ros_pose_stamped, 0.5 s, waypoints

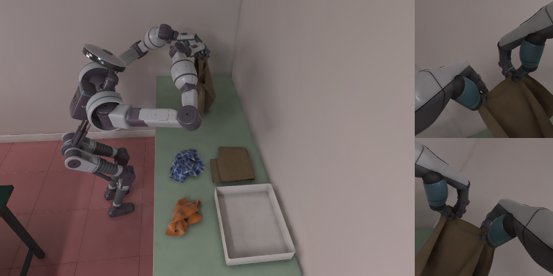R 760 -20 513, 55 18 -81, 80 14 58, 0, tips 22 52 152, 30 69 155, 5 65 153. L 765 90 512, 53 -24 -82, -79 21 -57, 0, tips 23 -52 151, 29 -71 155, 6 -68 153. Base. Camera 30 -1538 1371, 34 64 -69, 91 -42 6
right_pose: {position: {x: 0.7601, y: -0.0196, z: 0.5133}, orientation: {x: 0.603, y: 0.737, z: 0.258, w: 0.165}}
right_gripper: {position: 0.0000}
right_thumb: {thumb_x: 0.0225, thumb_y: 0.0515, thumb_z: 0.1518}
right_index: {index_x: 0.0296, index_y: 0.0692, index_z: 0.1546}
right_middle: {middle_x: 0.0053, middle_y: 0.0651, middle_z: 0.1530}
left_pose: {position: {x: 0.7653, y: 0.0903, z: 0.5117}, orientation: {x: -0.569, y: 0.764, z: -0.265, w: 0.148}}
left_gripper: {position: 0.0000}
left_thumb: {thumb_x: 0.0228, thumb_y: -0.0516, thumb_z: 0.1510}
left_index: {index_x: 0.0292, index_y: -0.0714, index_z: 0.1545}
left_middle: {middle_x: 0.0064, middle_y: -0.0678, middle_z: 0.1525}
base: {forward: 0.0000, left: 0.0000, turn_left: 0.000}

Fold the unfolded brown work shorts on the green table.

right_pose: {position: {x: 0.7509, y: -0.0480, z: 0.5422}, orientation: {x: 0.582, y: 0.747, z: 0.272, w: 0.170}}
right_thumb: {thumb_x: 0.0237, thumb_y: 0.0713, thumb_z: 0.1438}
right_index: {index_x: 0.0290, index_y: 0.0524, index_z: 0.1475}
right_middle: {middle_x: 0.0059, middle_y: 0.0604, middle_z: 0.1506}
left_pose: {position: {x: 0.7523, y: 0.0615, z: 0.5414}, orientation: {x: -0.583, y: 0.747, z: -0.270, w: 0.170}}
left_thumb: {thumb_x: 0.0245, thumb_y: -0.0692, thumb_z: 0.1440}
left_index: {index_x: 0.0289, index_y: -0.0553, index_z: 0.1484}
left_middle: {middle_x: 0.0066, middle_y: -0.0636, middle_z: 0.1504}
base: {forward: 0.0000, left: 0.0001, turn_left: 0.000}
